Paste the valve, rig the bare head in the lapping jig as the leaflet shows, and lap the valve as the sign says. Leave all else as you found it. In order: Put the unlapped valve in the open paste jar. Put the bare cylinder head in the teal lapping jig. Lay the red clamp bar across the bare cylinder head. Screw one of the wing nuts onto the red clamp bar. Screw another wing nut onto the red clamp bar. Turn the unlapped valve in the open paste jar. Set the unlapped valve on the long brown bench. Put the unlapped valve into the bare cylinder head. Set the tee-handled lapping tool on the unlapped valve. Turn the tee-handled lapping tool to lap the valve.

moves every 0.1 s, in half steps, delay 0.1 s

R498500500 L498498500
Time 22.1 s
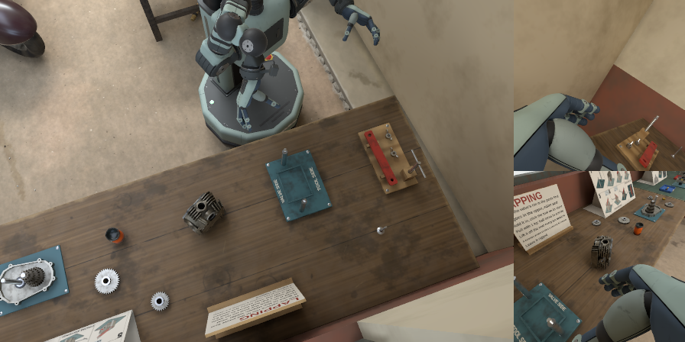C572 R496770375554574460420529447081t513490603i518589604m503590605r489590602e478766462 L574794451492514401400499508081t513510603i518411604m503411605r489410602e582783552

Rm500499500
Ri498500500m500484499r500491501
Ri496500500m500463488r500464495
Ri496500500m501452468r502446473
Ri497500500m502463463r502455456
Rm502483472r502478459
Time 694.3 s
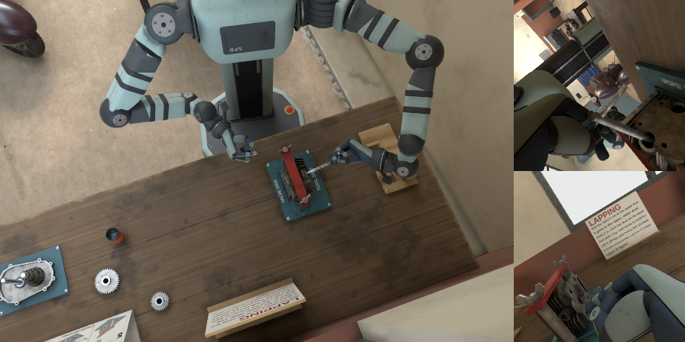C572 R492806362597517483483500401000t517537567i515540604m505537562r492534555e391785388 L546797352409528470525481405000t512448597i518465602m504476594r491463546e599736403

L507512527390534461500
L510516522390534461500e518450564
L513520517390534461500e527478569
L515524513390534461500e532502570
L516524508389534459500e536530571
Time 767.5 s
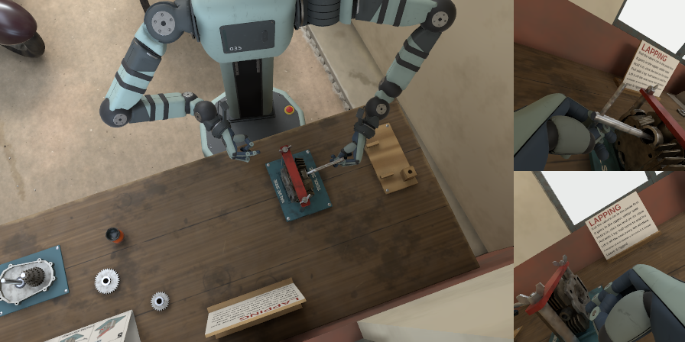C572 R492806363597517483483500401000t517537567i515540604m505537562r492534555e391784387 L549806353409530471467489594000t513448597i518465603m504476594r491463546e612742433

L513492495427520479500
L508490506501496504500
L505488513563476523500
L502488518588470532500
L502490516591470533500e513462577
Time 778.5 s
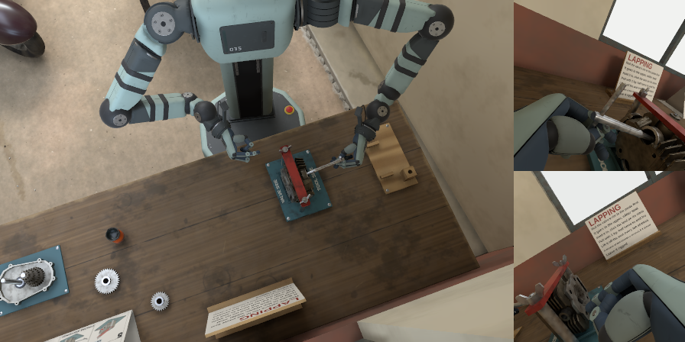C572 R492806362597517483483500401000t517537567i515540604m505537562r492534555e391784387 L549806351409530471475518595000t512448597i518465602m504476594r491463546e610748424

L508490506501496504500
L505488513563476523500
L502488518588470532500
L502490516593470533500
L503492512597468536500e506464548
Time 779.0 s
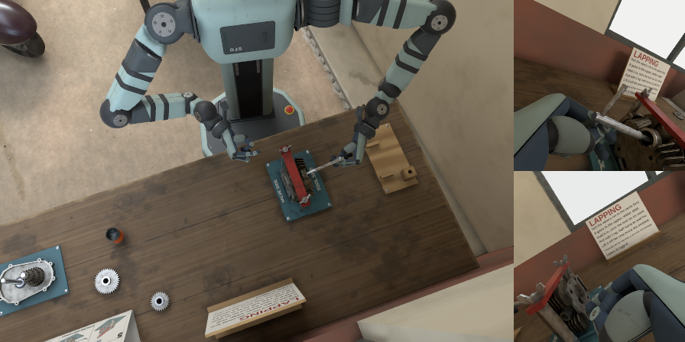C572 R492806363597517483483500401000t517537567i515540604m505537562r492534555e391785387 L548804354409529471463473589000t512448597i518465603m503476594r491463546e613741435

L504492507602466537500
L504488507606464536500
L505486505607464533500
L506486501609464533500
L508488498610464535500
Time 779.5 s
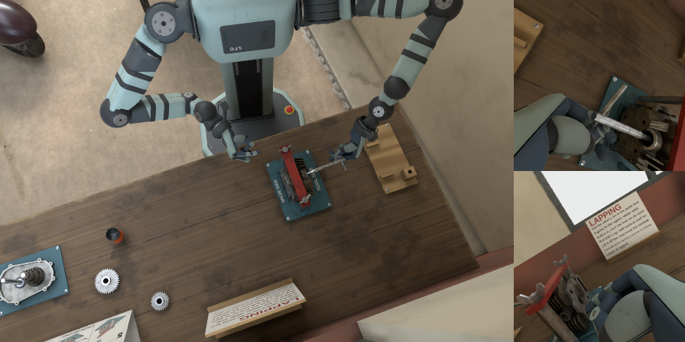C572 R492806362597517483483500401000t517537567i515540604m505537562r492534555e391784387 L547802355409528471464411527000t512448597i518465602m503476594r491463546e610727430

L510488498612462536500
L511490495614462536500
L513492493614462536500
L513496493614462536500
L513496493614462536500
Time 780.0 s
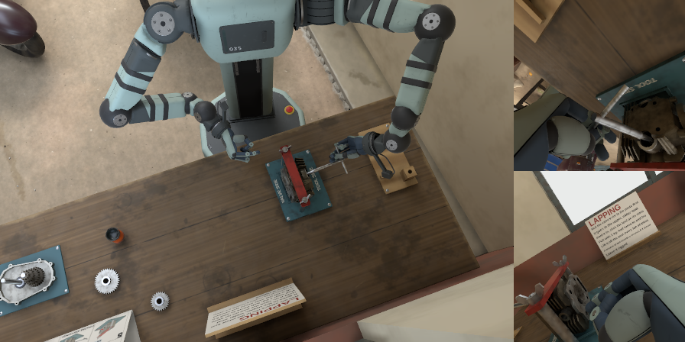C572 R492806362597517483483500401000t517537567i515540604m505537562r492534555e391784387 L546798353409528470500427432000t512448597i518465602m503476594r491463546e600721410

L513496493614462536500
L511496501567478521500
L508498515482504494500
L504500526417524473500
L505508530392532463500
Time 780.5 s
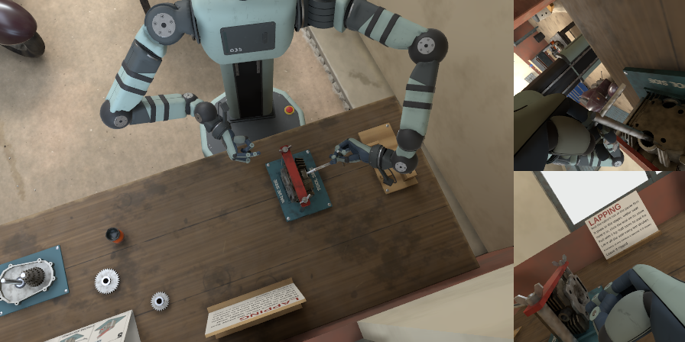C572 R492806362597517483483500401000t517537567i515540604m505537562r492534555e391784387 L546797352409528470518461410000t512448597i518465602m503476594r491463546e599733403

L509514527390532461500e518442564
L513518519390534461500e526468570
L516522515390534461500
L517524512388534462500
L518524508390532461500
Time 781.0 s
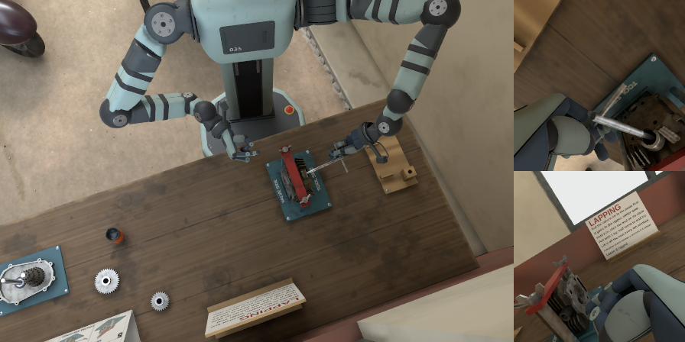C572 R492806362597516483483500401000t517537567i515540604m505537562r492534555e391784387 L546800356408527470476404485000t512448597i518465602m503476594r491463547e604720419

L519524503392530463500
L520522497394530464500
L521520493397530466500
L520518491399528465500
L522514488401526467500
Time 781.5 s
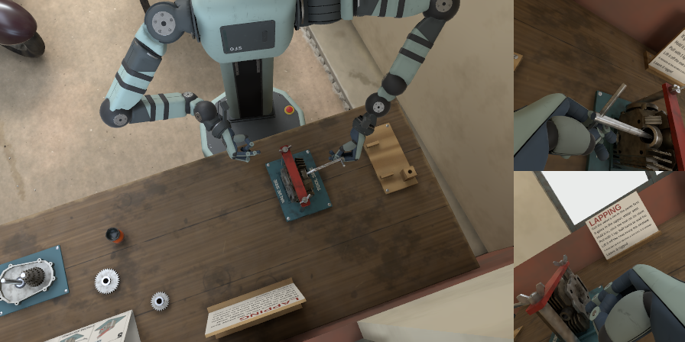C572 R492806363597517483483500401000t517537567i515540604m505537562r492534555e391784387 L548805355408528472460445574000t512448597i518465602m503476594r491463546e612736436

L521510486404526468500
L519502487400528469500
L516496488393530469500
L506496492422522478500
L498498499463508491500
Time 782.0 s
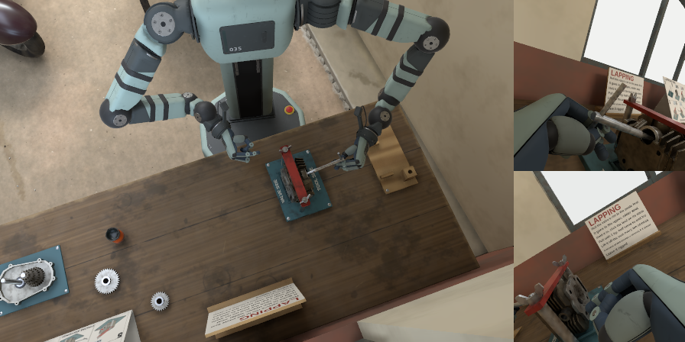C572 R492806362597517483483500401000t517537567i515540604m505537562r492534555e391784387 L549806350409530471482536591000t512448597i518465602m503476594r491463546e608752420

L490500500t506481486
L485502499497500503500
L483502498
hold
hold
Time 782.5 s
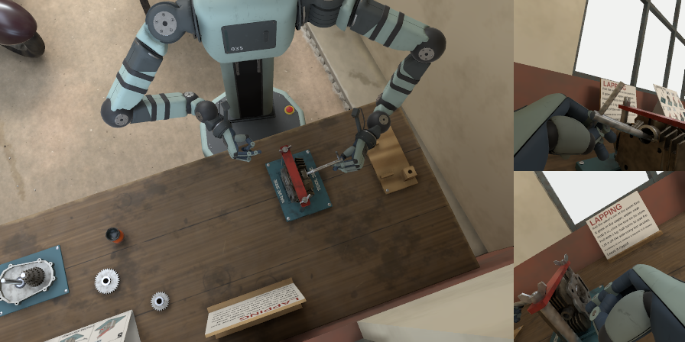C572 R493806363597517484483500401000t517537567i515540604m505537562r492534555e391784387 L548806350410529469482541590000t512448597i518465602m504476594r491464545e607754417

hold
L503496505
L510492508
L516492506
L514492507507500504500
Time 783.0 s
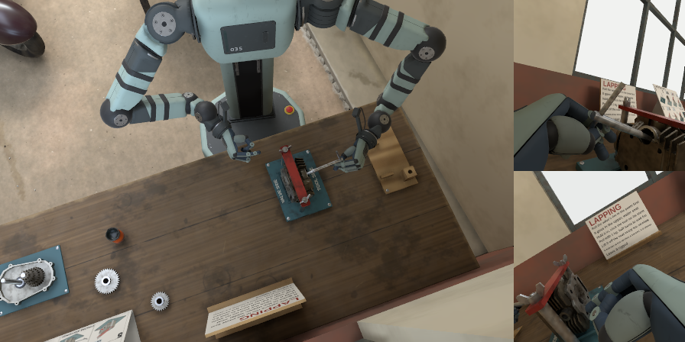C572 R492806362597517483483500401000t517537567i515540604m505537562r492534555e391784387 L549806350410529469483541590000t512448597i518465603m504476594r491463546e608753418

L509492510539488515500
L504490516572476525500
Re501498498 L502490518588470532500e526444588
Re503498497 L502492516593470533500e517458584
L501492512595470534500
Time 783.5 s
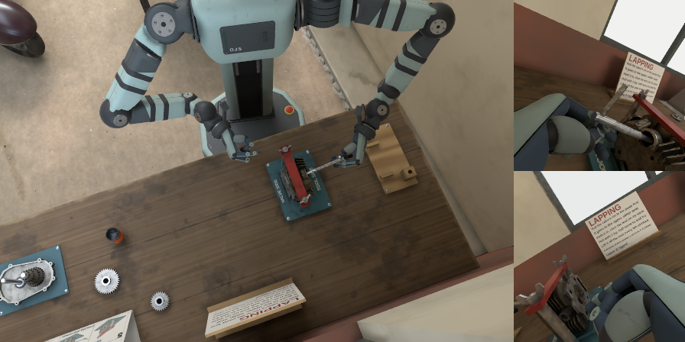C572 R492806363597517483483500401000t517537567i515540604m505537562r492534555e391784387 L548805353409529470464480591000t512448597i518465603m504476594r491463546e612742434

L502490510599468535500
L504488507604466536500
L505488505608464535500
L507488502609464533500
L506486501610464535500t507480485
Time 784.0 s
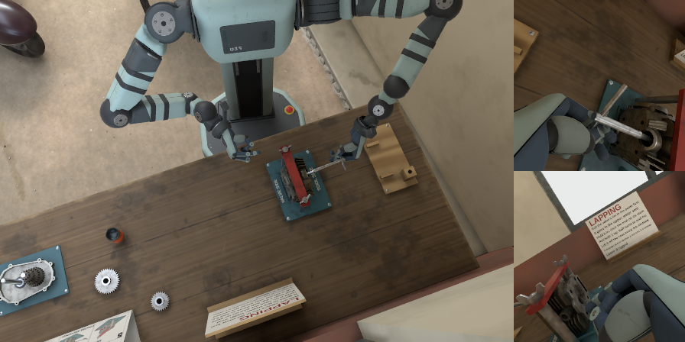C572 R492806362597517483483500401000t517537567i515540604m505537562r492534555e391784387 L547802355409528471463414534000t512448597i518465602m503476594r491463546e610729431

L508488498612462536500
L511490495614462536500
L511492495614462536500
L513494493614462536500
L515496492614462536500
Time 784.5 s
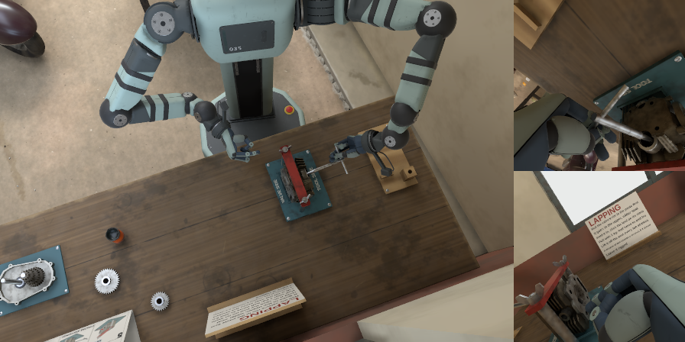C572 R492806362597517483483500401000t517537567i515540604m505537562r492534555e392784387 L546798354409528470496422438000t512448597i518465602m503476594r491463547e601721412

L513496493614462536500
L512496497594468530500
L509498510518494506500
L505500521439518480500
L505504528397530466500
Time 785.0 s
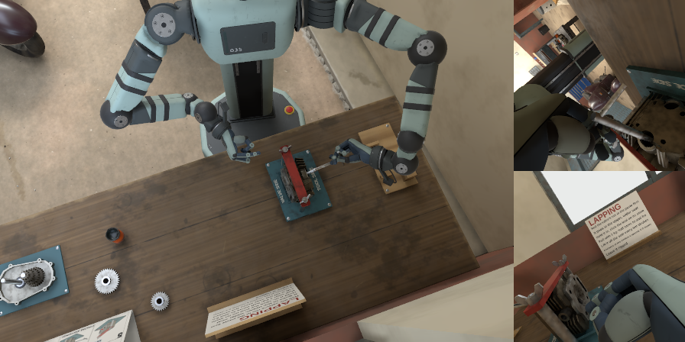C572 R492806362597517483483500401000t517537567i515540604m505537562r492534555e391784387 L546797352409528470520468407000t512448597i518465603m504476594r491463546e599734403

L507510527390532461500e517432562
L512516524390534461500
L515522519390534461500
L518524514390534461500
L519524510390532461500
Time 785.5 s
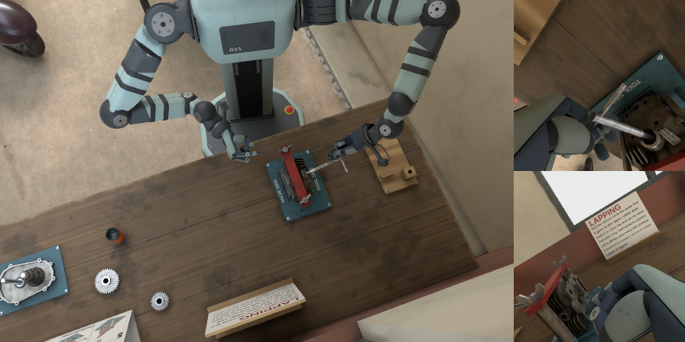C572 R492806362597516484483500401000t517537567i515540604m505537562r492534555e391784387 L546800356408527470476404487000t512448597i518465602m504476594r491463547e605721421

L519524503390532461500
L520524499392530463500
L519522495397530466500
L521520493399528465500
L522516488401526467500
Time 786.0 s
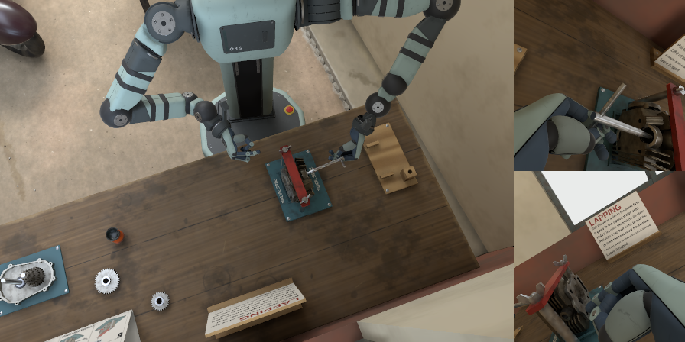C572 R492806363597517483483500401000t517537567i515540604m505537562r492534555e391784387 L547804355408528472460439569000t512448597i518465602m504476594r491463546e612734435

L521512486404526468500
L519506487402528469500
L517498487393530467500
L513492495425520479500
L508490506501496504500
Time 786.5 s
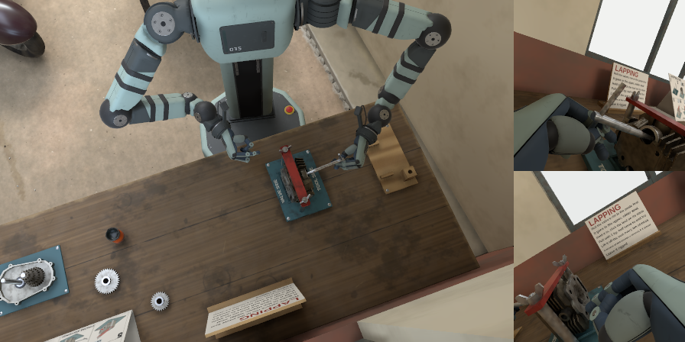C572 R492806362597517483483500401000t517537567i515540604m505537562r492534555e391784387 L549806351409530471478526594000t513448597i518465603m504476594r491463546e610748424

L505488513564476525500
L502488518589470534500
L502490516593470533500e513460577
L503492512597468534500e504466549
L504490507601466535500e494446499
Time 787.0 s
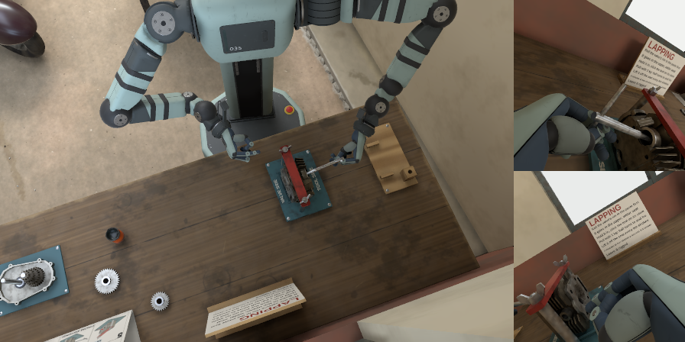C572 R492806363597517483483500401000t517537567i515540604m505537562r492534555e391784387 L548804354409529471461465585000t512448597i518464603m504476594r491463546e613741435

L503490505606464536500e481420457
L505486505608464535500e470410435
L507486502608464535500e461422427
L508488500610464535500e461448425
L510490498613462534500e463474425
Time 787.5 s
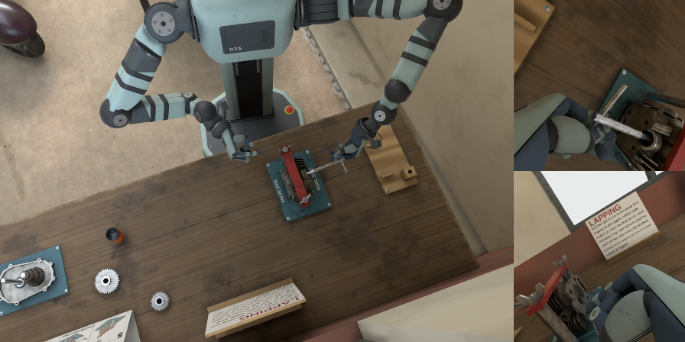C572 R492806362597517483483500401000t517537567i515540604m505537562r492534555e391784387 L547801355408528471469405507000t512448597i518465603m504476594r491463546e607723426

L511490495614462536500e467502426
L513492493614462536500e472528427
L513496493614462536500
L513496493614462536500
L513496493614462536500
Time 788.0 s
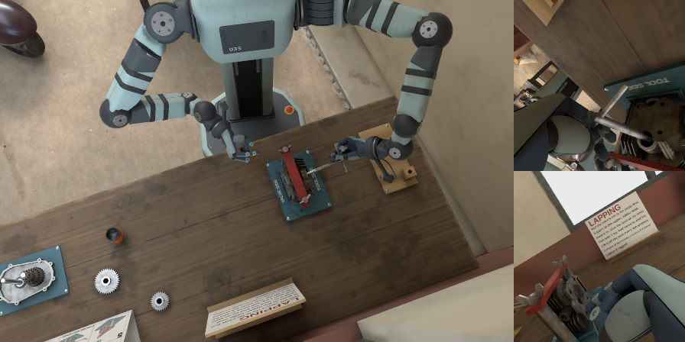C572 R492806362597517483483500401000t517537567i515540604m505537562r492534555e392784387 L546798353409528470508442419000t512448597i518465602m504476594r491463547e599724407

L514498497592470529500
L513500501549482517500
hold
hold
L510500508
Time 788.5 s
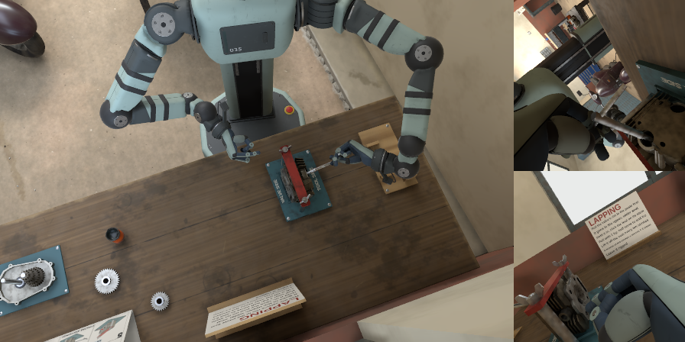C572 R492806362597517483483500401000t517537567i515540604m505537562r492534555e391784387 L546797351409528469529491405000t512448597i518465603m504476594r491463547e599739402

L509500512477506491500
L505498519437520477500
L504502526403530466500
L507508527390534461500
L511514526390534461500
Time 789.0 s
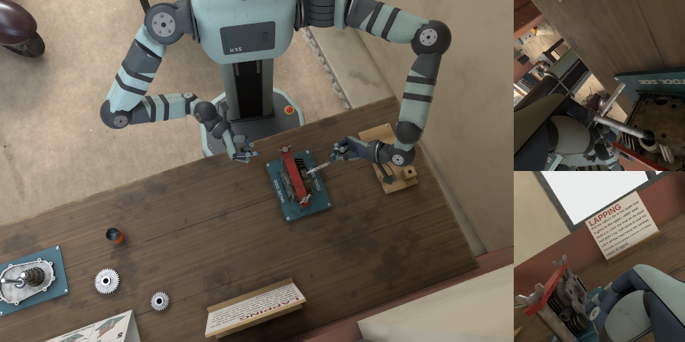C572 R492806362597517483483500401000t517537567i515540604m505537562r492534555e391784387 L545797354409527470506435424000t512448597i518465603m504476594r491463546e600724409

L512518522390534461500
L515522517390534461500e530490573
L517524512388532462500e538520577
L518526508390532461500e542548578
L519524503392532463500e540572577
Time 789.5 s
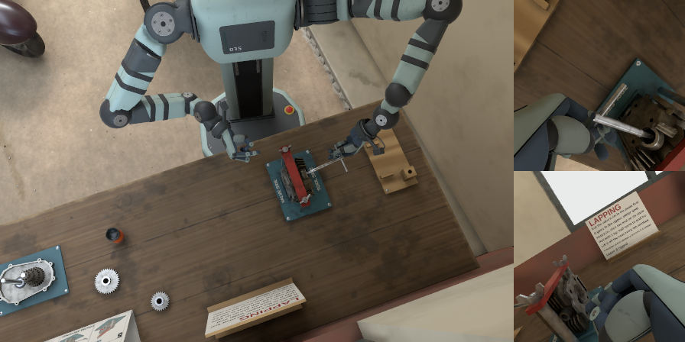C572 R492806363597516484483500401000t517537567i515540604m505537562r492534555e391784387 L546801356408527470470405506000t512448597i518465603m504476594r491463547e606721423

L520524497394530464500e535590574
L521522493397528466500
L520518491399528465500
L522514488401526467500
L521510486404526468500
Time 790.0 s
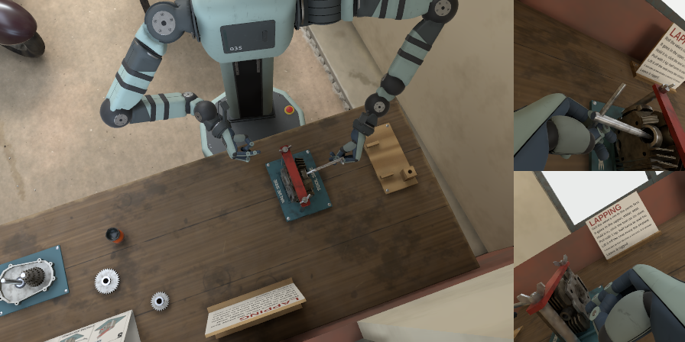C572 R492806363597517483483500401000t517537567i515540604m505537562r492534555e391784387 L548805354409529471463470588000t512448597i518465603m504476594r491463546e613741435

L519502485399528467500
L516496488398530470500
L512492499454512489500
L507490511530486513500
L504488517578470530500
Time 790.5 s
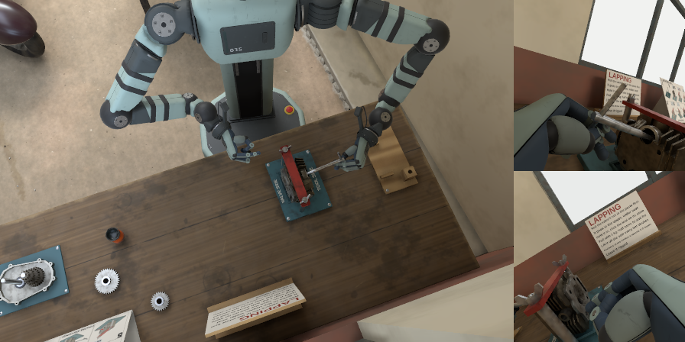C572 R492806362597517483483500401000t517537567i515540604m505537562r492534555e391784387 L549805351409530471475517595000t512448597i518465603m504476594r491463547e610747425

L502488518591468533500
L503492514593470535500e510462567
L502492510599468535500e501458529
L504490507604466536500e489434482
L503486505605466534500e477414448
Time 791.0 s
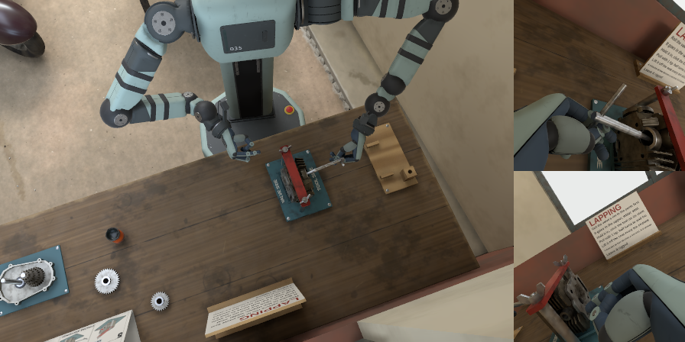C572 R492806363597517483483500401000t517537567i515540604m505537562r492534555e391784387 L548804354409528471459441570000t512448597i518464603m504476594r491463546e613738437

L505486503607464533500e467416432
L506486501610462535500e461432425
L508488498612462536500e460456423
L509490496614462536500e462482423
L511492495614462536500e470512427
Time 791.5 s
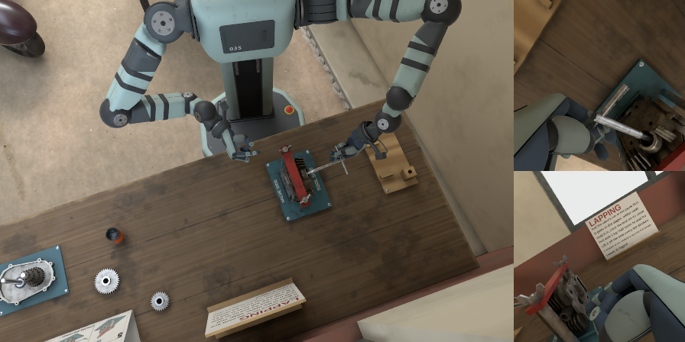C572 R492806363597516483483500401000t517537567i515540604m505537562r492534555e392784387 L546800355409528471478405479000t512448597i518465603m504476594r491463546e605720420

L513494493614462536500e477538432
L513496493614462536500e483562438
L513496493614462536500
L513496495605466534500
L510498506533488510500
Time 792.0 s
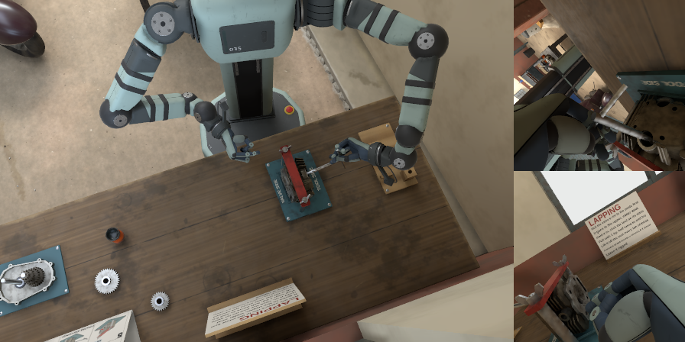C572 R492806362597517483483500401000t517537567i515540604m505537562r492534555e392784387 L546797352409528470520467408000t512448597i518465603m504476594r491463547e599730404

L505498519451512483500
L503502528403528466500
L507510529390534463500
L512516524390534461500
L513520519390534461500
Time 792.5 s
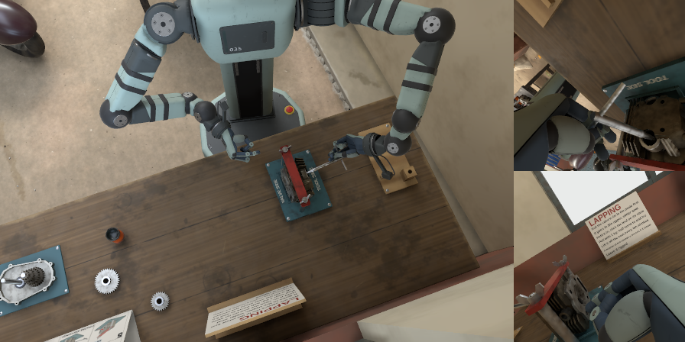C572 R492806362597516483483500401000t517537567i515540604m505537562r492534555e391784387 L545798355409527470498422437000t512448597i518465603m504476594r491463547e601723410

L516524515390534461500e533502574
L517526510390534461500e540532577
L520524505390532463500
L521524501392530463500
L519522495394530464500
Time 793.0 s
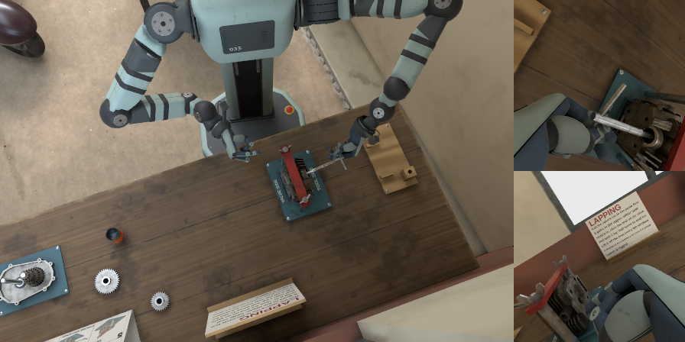C572 R492806363597517483483500401000t517537567i515540604m505537562r492534555e391784387 L546802356408527471463413534000t512448597i518465602m504476594r491463547e609725428

L521520493397528466500
L520516489399526467500
L521512486404524468500
L521508486404526468500
L517500487397530468500
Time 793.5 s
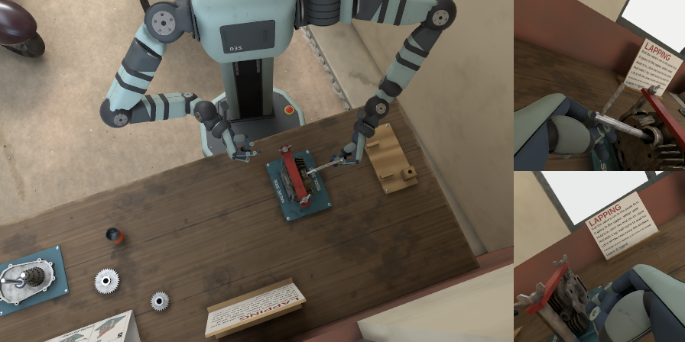C572 R492806363597517483483500401000t517537567i515540604m505537562r492534555e391784387 L549806353409529471466485593000t512448597i518465603m504476594r491463546e612742433

L514494490402528471500
L512492497438516482500
L509494504474506496500
hold
hold
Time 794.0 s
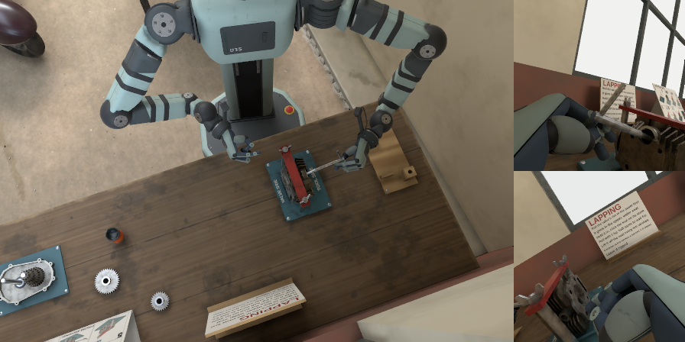C572 R492806362597517483483500401000t517537567i515540604m505537562r492534555e391784387 L549806351409530470484540590000t513448597i518464603m504476594r491463546e608753420

hold
L510494506536486514500
L507492513577474526500
L504490517593468535500
Re501498498 L504490517593468535500e518458588
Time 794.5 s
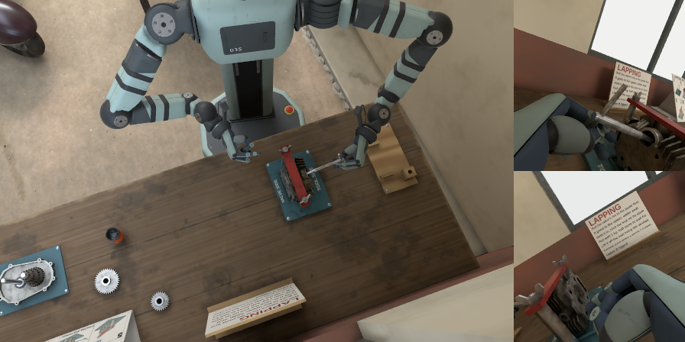C572 R492806362597517483483500401000t517537567i515540604m505537562r492534555e391784387 L549805352409530470471506595000t512448597i518464603m504476594r491463546e611747425

L503492512595470534500e510464566
L502490510599468535500
L504490507605466534500
L505488505607466533500
L507486502608464535500
